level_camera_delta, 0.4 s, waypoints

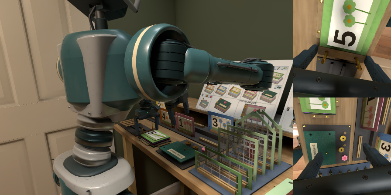R 130 259 799, 18 97 18, 68 -25 69, 94. L -23 379 970, 0 100 0, -86 0 -51, 110. Base. Camera 409, -2 20 98, 100 7 0

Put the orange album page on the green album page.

R500500500 L502446502500500500460 B500500500
